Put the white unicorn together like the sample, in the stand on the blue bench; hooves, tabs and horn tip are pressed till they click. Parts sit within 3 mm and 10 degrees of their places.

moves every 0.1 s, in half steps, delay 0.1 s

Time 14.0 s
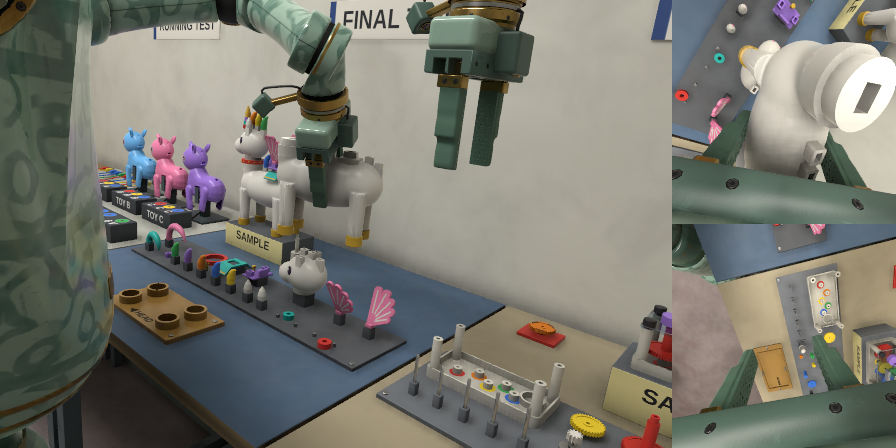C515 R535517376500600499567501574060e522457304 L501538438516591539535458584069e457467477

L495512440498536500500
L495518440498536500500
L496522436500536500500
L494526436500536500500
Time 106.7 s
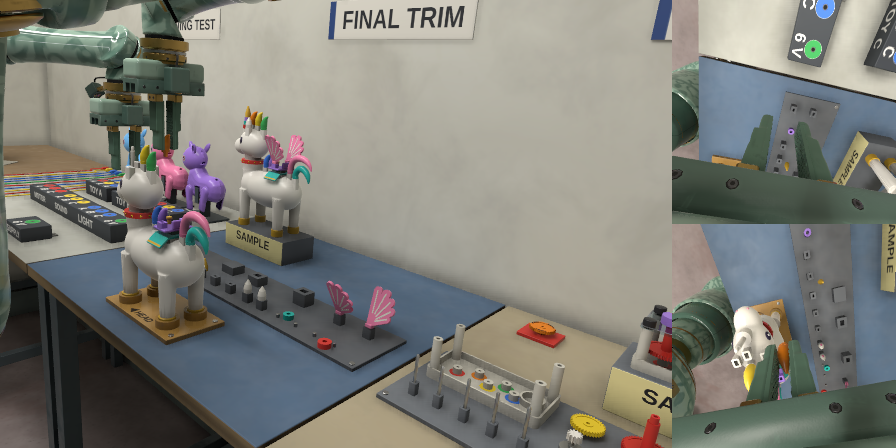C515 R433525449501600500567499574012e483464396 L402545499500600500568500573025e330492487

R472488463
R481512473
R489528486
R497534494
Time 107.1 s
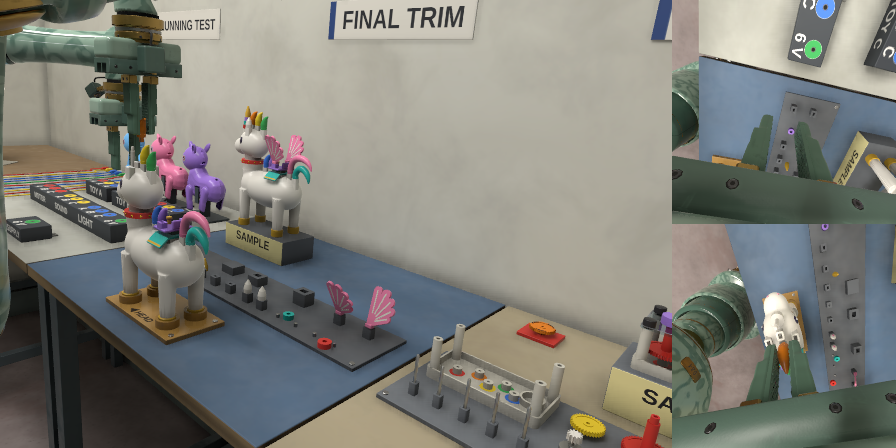C515 R429526443501600499567500574012e484464396 L402545499500600500568500573025e330492487

R500522498
R500508498
hold
hold
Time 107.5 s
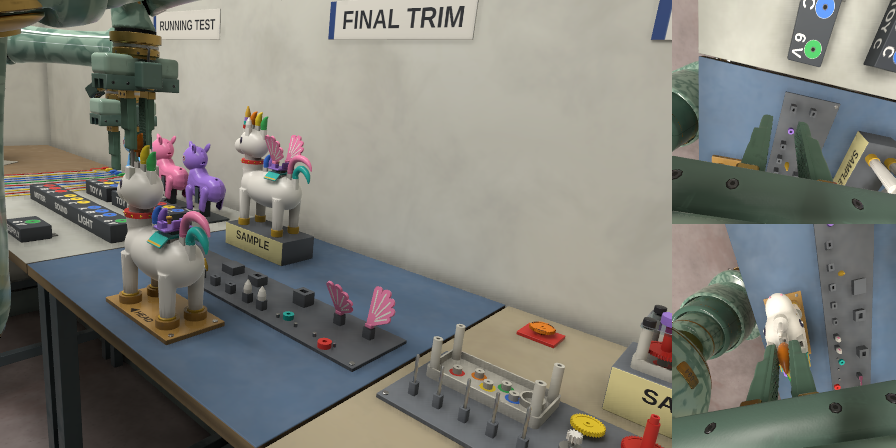C515 R429529442501600499567500574012e484466396 L402545499500600500568500573025e330492487

R500502500
R500506500498498502500
R500512500
R502516500498500500500
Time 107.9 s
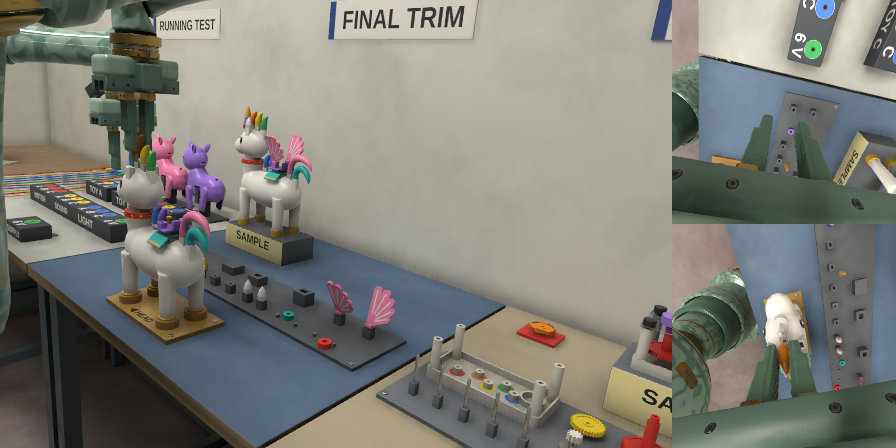C515 R429531443500600498566501575012e484467396 L402545499500600500568500573025e330492487

hold
hold
R498500498
hold
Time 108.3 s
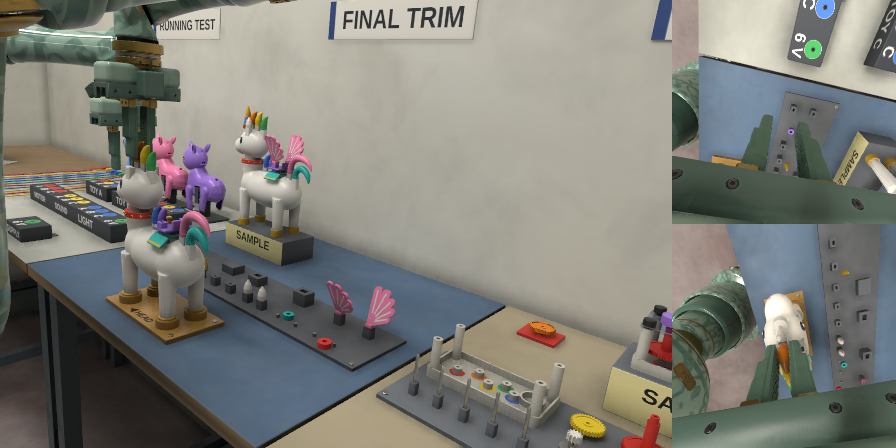C515 R429532443500600498566502575012e484468397 L402545499500600500568500573025e330492487

R500502498
R500516500
R500528500
R500528498
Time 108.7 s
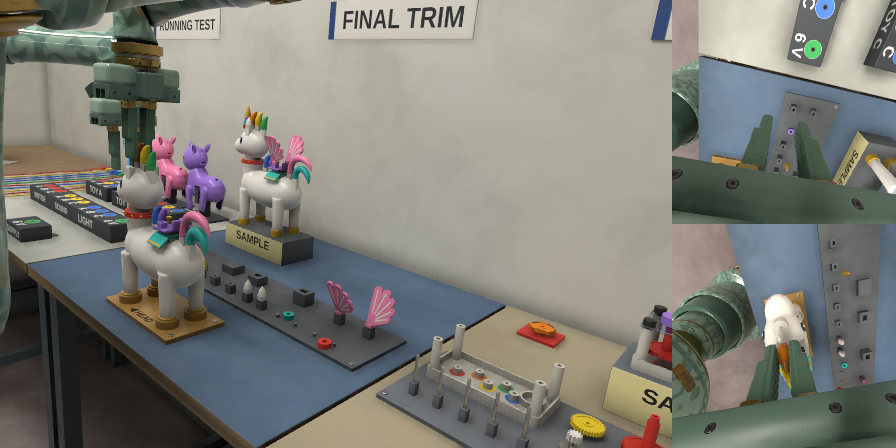C515 R429533443500600498566501575012e484468397 L402545499500600500568499573025e330492487

hold
hold
hold
R500514498
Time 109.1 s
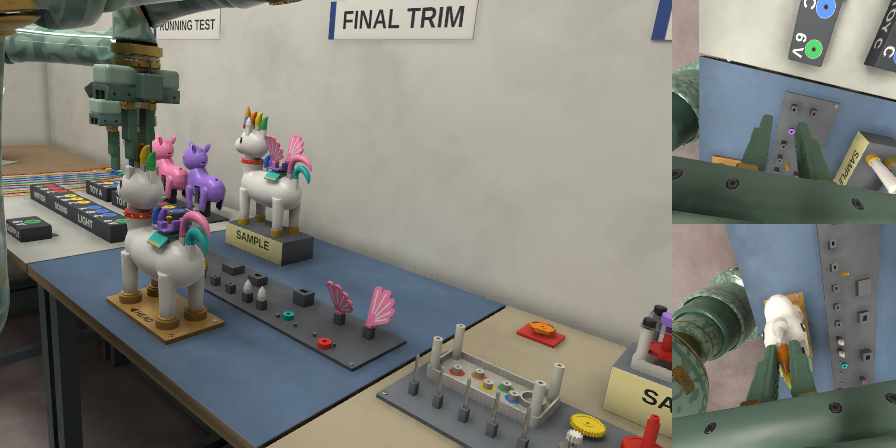C515 R429533443500600498567501575012e484468397 L402545499500600500568500573025e330492487

R500504498
R500498498
R500494498
R500492498
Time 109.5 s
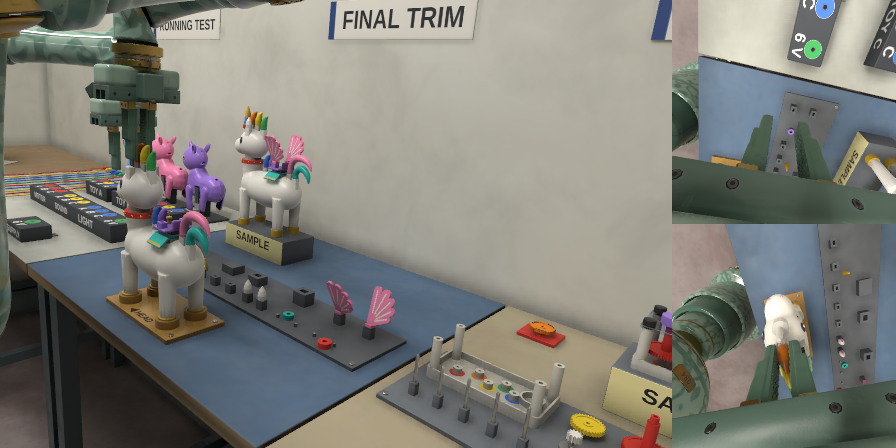C515 R429533443500600498566502575012e484468397 L402545499500600500568500573025e330492487

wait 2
R500492500500500500516
hold
R500496498
hold
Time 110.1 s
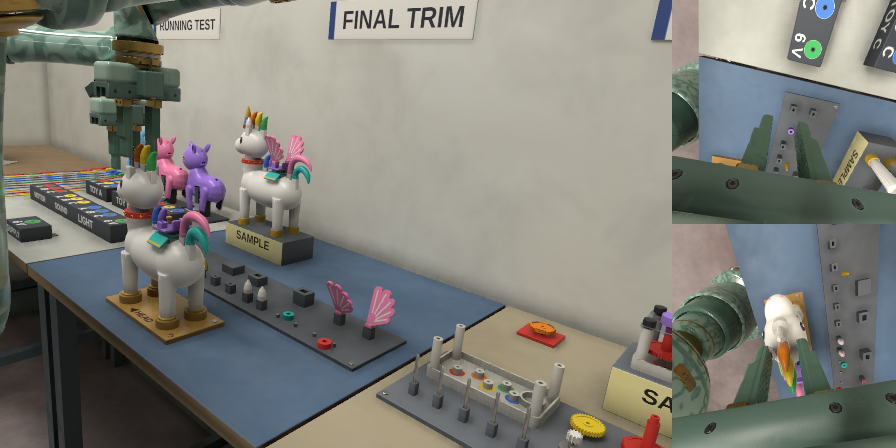C515 R429532443500600498566502575028e484467397 L402545499500600500568500573025e330492487

R500488498e500500500
R500464498
R506454497500502500496
R514464497500506500500
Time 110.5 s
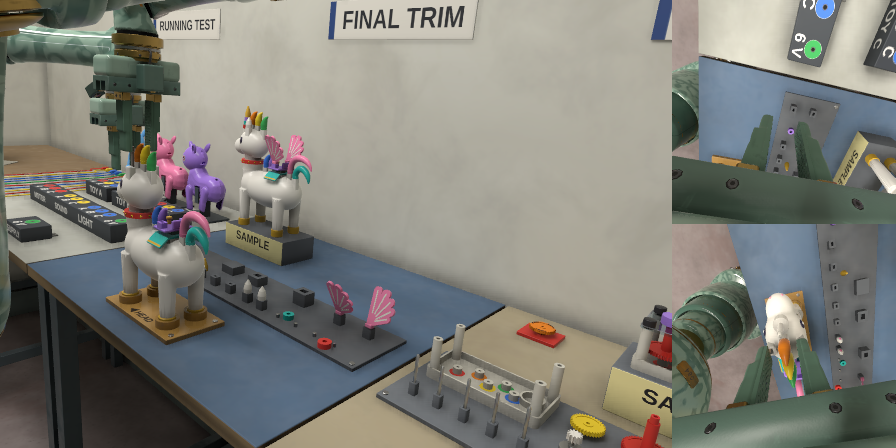C515 R429526442500600498567502574024e484465396 L402545499500600500568500573025e330492487

R522476498500516500500
R528488497500528500500
R530496496500534500500
R532502496500536498500
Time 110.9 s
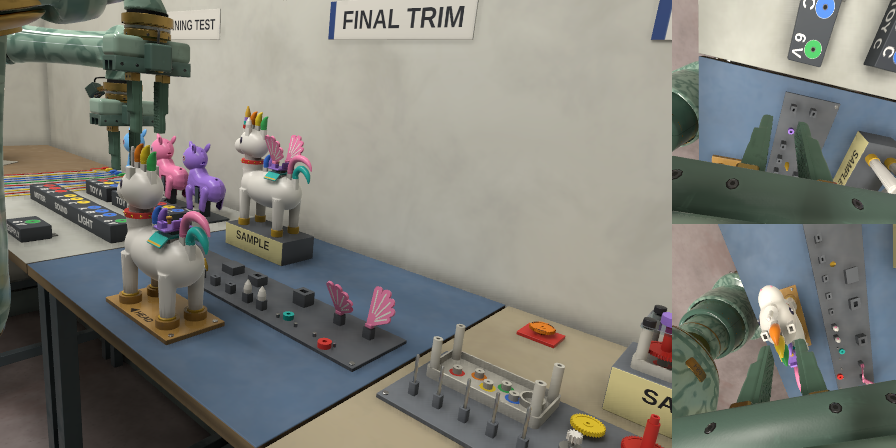C515 R435523442499600498579502561024e488463392 L402545499500600500568500573025e330492487

R536506495500536498500
R536512495500536500500
R536520495502536500500
R540528494502536500500
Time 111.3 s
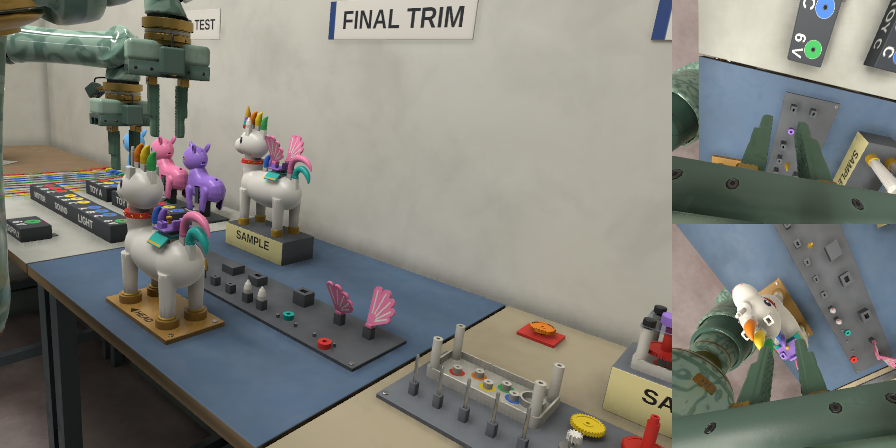C515 R442525442499600498592501540024e493466389 L402545499500600500568500573025e330492487

R540538496500536500500
R540548496500536498500
R538556497500536498500
R538558495500534500500
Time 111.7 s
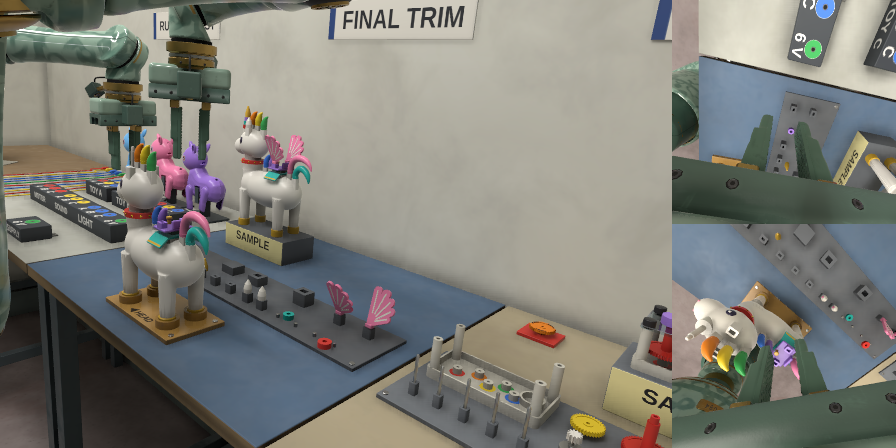C515 R451534441500600498599500514024e498473385 L402545499500600500568500573025e330492487

R538560495502534500500
R538560495502536500500
R538558497502536500500
R540560496500536498500
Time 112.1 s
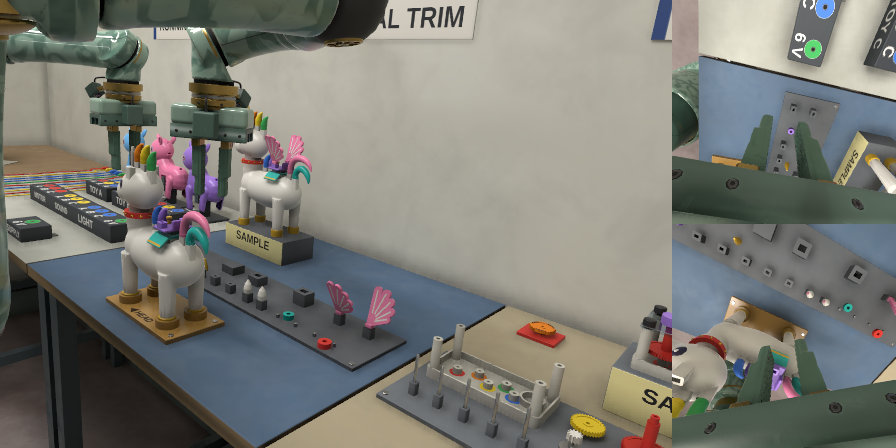C515 R460549440499600499599501483024e502482381 L402545499500600500568500573025e330492487

R538560497500536498500
R538558497502536500500
R538558495502536500500
R538558495500536500500
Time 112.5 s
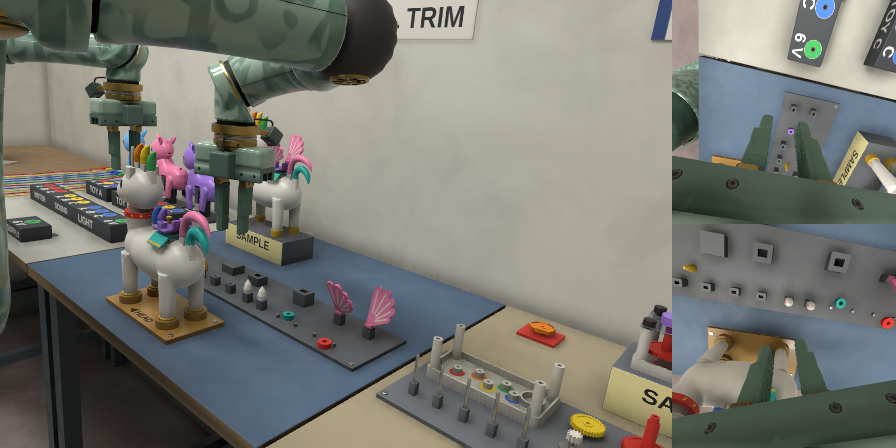C515 R468561439500600499592500460024e505491377 L402545499500600500568500573025e330492487

R538560495500536500500
R536556497502534498500
R530546496502528498500
R520530498502518500500
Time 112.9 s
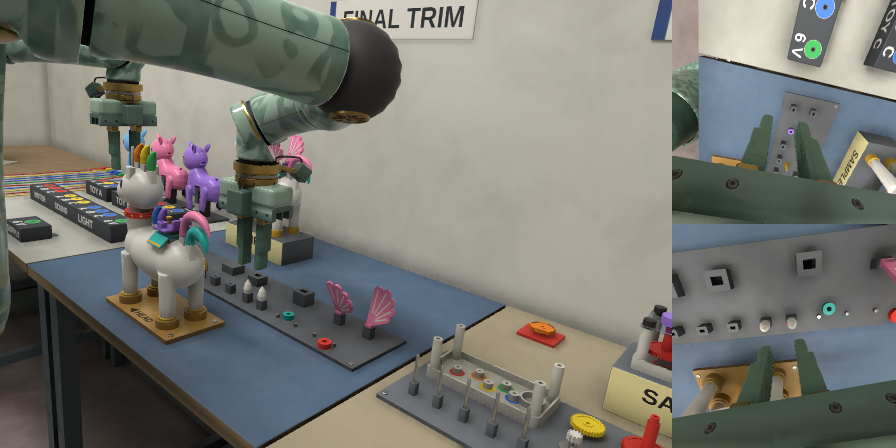C515 R476573438500600500578500438024e505499374 L402545499500600500568500573025e330492487

R510514498500508500500
hold
hold
hold
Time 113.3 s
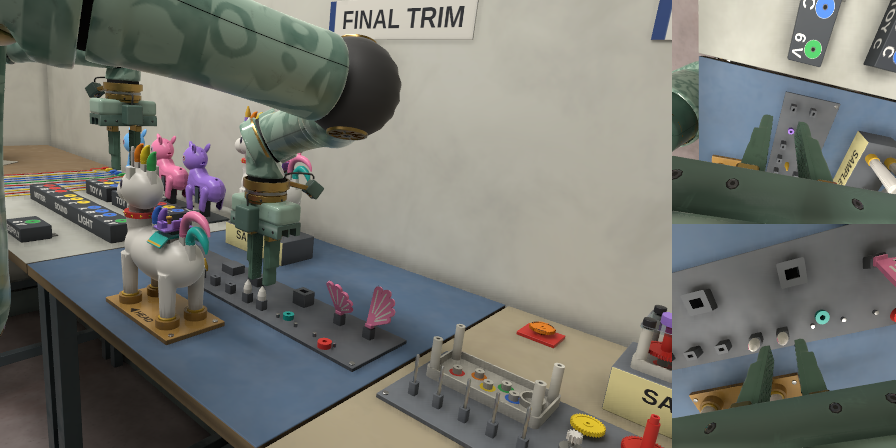C515 R478577438500600499574500433024e505500374 L402545499500600500568500573025e330492487

hold
R498518500
R498534500
R500536500
R500526500
